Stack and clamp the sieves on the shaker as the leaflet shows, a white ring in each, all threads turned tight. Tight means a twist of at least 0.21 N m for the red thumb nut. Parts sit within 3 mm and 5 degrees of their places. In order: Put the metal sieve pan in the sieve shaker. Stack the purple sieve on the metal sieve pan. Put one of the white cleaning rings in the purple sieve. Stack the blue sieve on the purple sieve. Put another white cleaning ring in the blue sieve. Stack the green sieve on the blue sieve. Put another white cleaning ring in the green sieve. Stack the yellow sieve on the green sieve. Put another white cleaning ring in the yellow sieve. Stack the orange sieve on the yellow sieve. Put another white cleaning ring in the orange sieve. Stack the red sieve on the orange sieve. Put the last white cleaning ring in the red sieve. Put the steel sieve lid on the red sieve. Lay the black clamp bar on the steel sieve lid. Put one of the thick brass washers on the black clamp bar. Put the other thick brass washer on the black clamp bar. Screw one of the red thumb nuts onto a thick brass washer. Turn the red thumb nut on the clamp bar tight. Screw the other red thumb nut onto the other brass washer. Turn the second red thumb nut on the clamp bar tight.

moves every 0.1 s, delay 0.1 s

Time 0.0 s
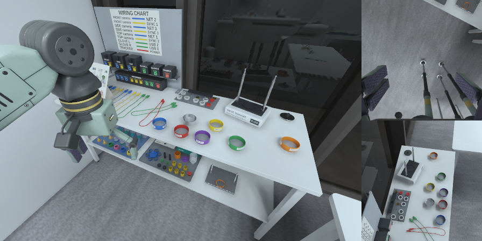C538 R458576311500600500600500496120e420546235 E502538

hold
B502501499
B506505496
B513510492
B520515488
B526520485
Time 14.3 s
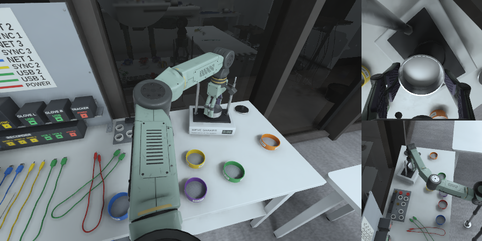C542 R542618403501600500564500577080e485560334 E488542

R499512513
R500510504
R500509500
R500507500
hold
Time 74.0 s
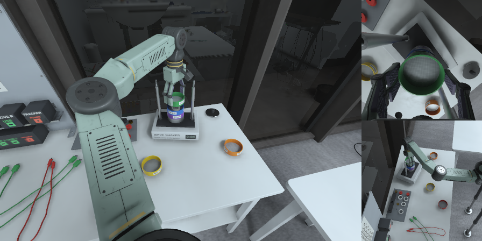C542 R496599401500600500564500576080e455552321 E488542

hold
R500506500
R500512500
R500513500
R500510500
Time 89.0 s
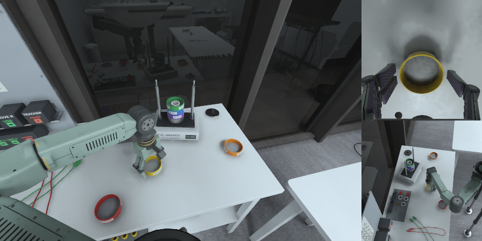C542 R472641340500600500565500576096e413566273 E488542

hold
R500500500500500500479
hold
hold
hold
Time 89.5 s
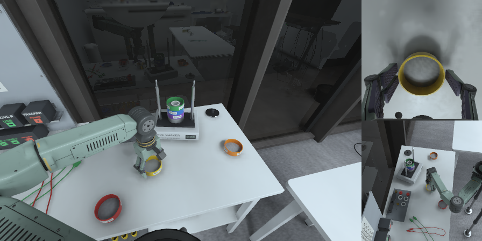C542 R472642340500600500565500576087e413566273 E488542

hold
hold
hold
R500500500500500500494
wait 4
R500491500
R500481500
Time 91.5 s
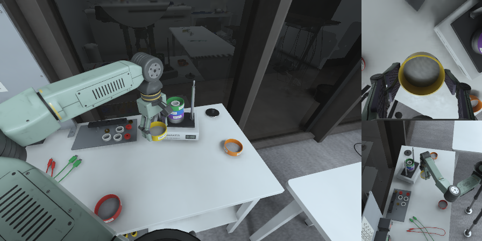C542 R479605359500600500565500576080e424549288 E488542

R517479544
R518485546
R519491548
R520496549
R517500542
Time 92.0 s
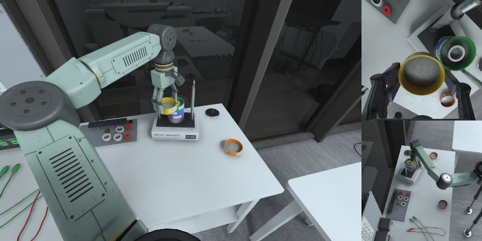C542 R489593383500600499565500576081e441547308 E488542

R513501535
R508501524
R505501514
R502501508
R501501505
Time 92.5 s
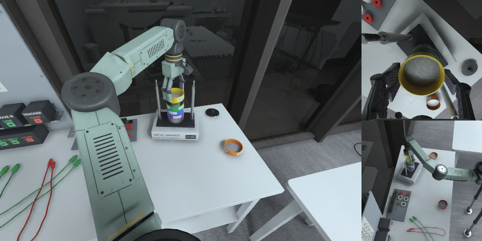C542 R496593399500600500565500576081e456549320 E488542

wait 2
R500500500
hold
R500501500
R500507500
R500513500
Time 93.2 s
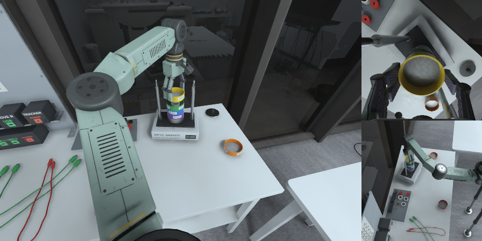C542 R496593401500600500565500576080e457549321 E488542

R500513500
R500510500
R500507500
R500506500
hold
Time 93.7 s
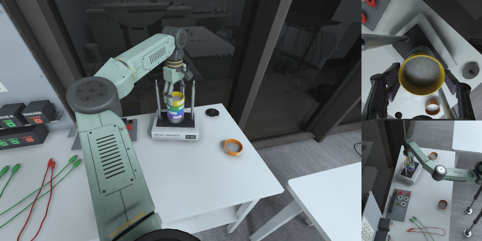C542 R496599401500600500565500576080e456552321 E488542

R500501500
hold
hold
R500501500500500500513
hold
hold
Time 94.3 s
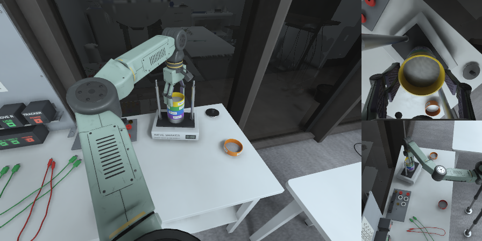C542 R496600401500600500565500576084e455552321 E488542

hold
hold
hold
R500495500
R500487500
R499482500
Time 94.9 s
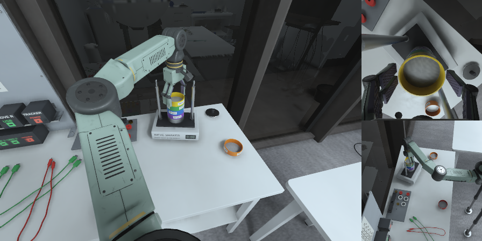C542 R496600401500600500565500576094e455552321 E488542

R497481500
R488486501
R476494501
R463502502
R455507503
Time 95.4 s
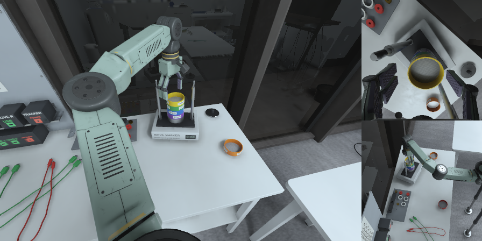C542 R490592401500600500565500576094e455549320 E488542

R449510503
R450511502
R449513500500500501460
R451515497500500500460
R452518493500500500460
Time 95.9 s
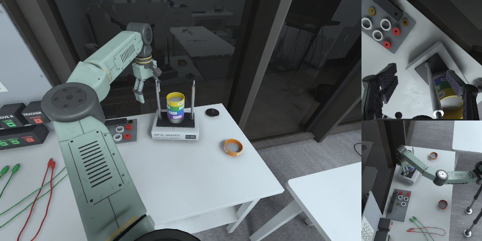C542 R464597402500600500565500576092e446553315 E488542

R455521490500500501460
R457524486
R458525484
R460526481
R462527480
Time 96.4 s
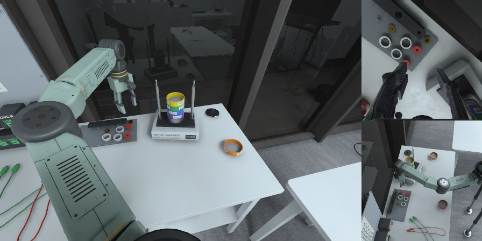C542 R438609396500600500565500576052e434559306 E488542

R462529479
R462528480
R465525481
R471521484
R479516488
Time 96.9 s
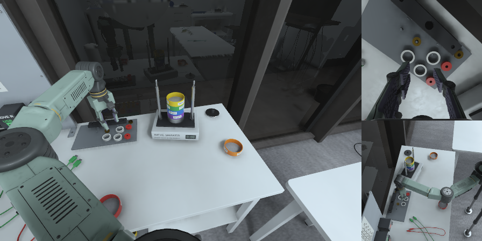C542 R418624385500600500565500576047e423566295 E488542

R487510493
R492506495
R495503497
R498502499
hold
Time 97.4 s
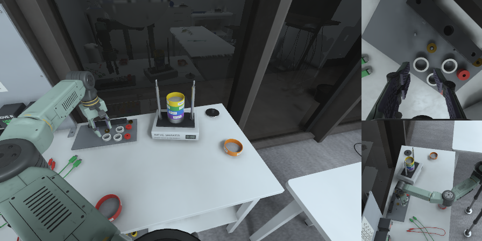C542 R411630381500600500565500576047e420569291 E488542

R500500500
hold
hold
R500508500
R500517500
R500521499
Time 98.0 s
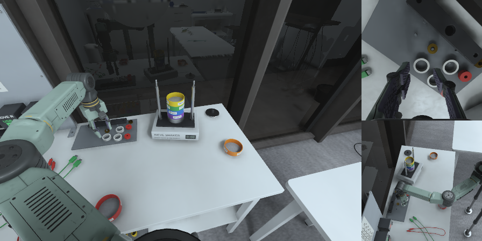C542 R410632381500600500565500576047e420569291 E488542

R499519500
R500515500
R500510500
R500505500
hold
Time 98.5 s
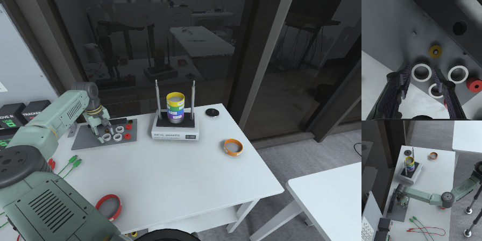C542 R410641381500600500565500576047e420574291 E488542

R500500500
R500500500500500500484
hold
hold
hold
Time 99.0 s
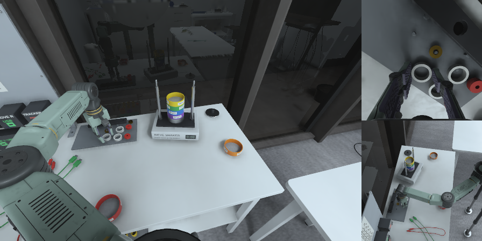C542 R410641381500600500565500576039e420574291 E488542

hold
hold
hold
R500500500500500500490
hold
hold
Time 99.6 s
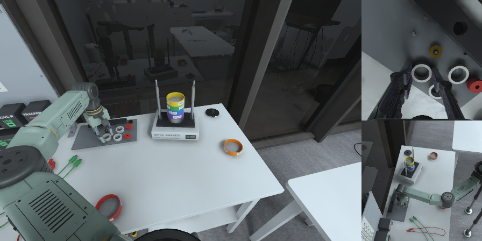C542 R410641381500600500565500576038e420574291 E488542

hold
hold
R500492500
R500483500
R500476500
R503473500
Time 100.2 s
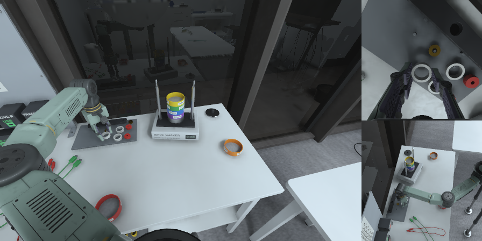C542 R410636381499600500565500576038e420572291 E488542

R514471500
R526471500
R537471501e504481501
R542472501e506479503
R545472501499500499500
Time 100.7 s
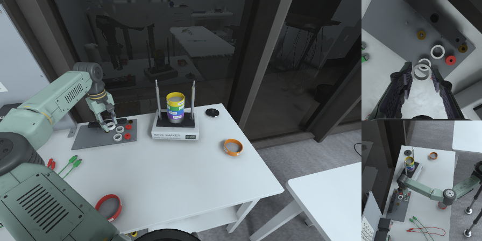C542 R423620381499600500565500576038e421564290 E488542

R545472501
R544472501
R546472501
R545472501
R546472502
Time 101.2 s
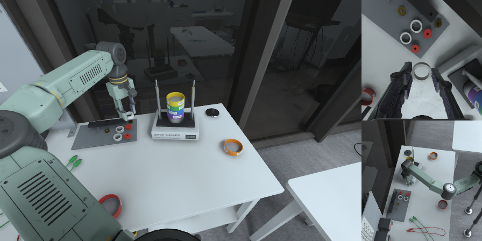C542 R448604381500600500565500576038e426553294 E488542

R545474504
R545477507
R546480512
R546483518
R544489523
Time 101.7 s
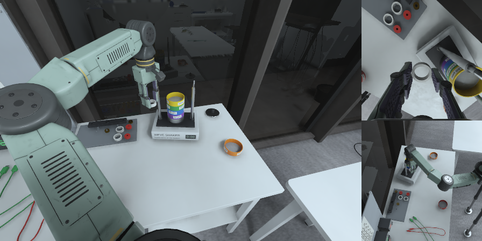C542 R474591386500600499565501576038e436546303 E488542

R542493526
R536496525
R528499522
R519500516
R511500510
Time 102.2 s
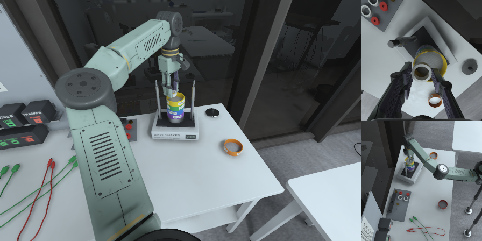C542 R494588398500600499565501576038e455546318 E488542

R505500506
R503501503
hold
R500500501
hold
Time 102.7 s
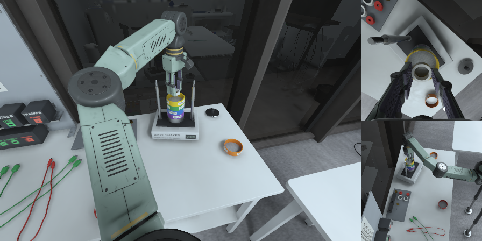C542 R496588401500600499565500576038e459546321 E488542

hold
R501507500
R501514501
R500515501
R500513500
